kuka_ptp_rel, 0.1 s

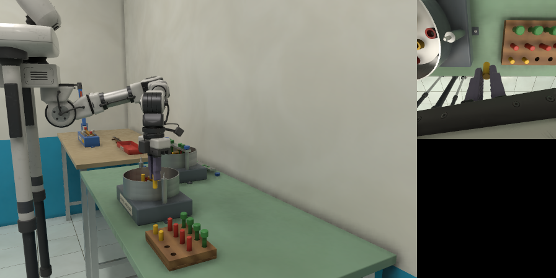R joints 0 105 92 109 77 83 51, 514 -388 999, 0 -1 -100, 36 -93 1, 13. Torso joints 688. Base. Camera 312 -1386 1290, 35 92 -17, 94 -35 1

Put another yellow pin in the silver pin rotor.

PTP_REL {A1 -3.94, A2 0.34, A3 -1.34, A4 3.20, A5 -0.65, A6 -0.09, A7 0.19}
GRIP(0.0)
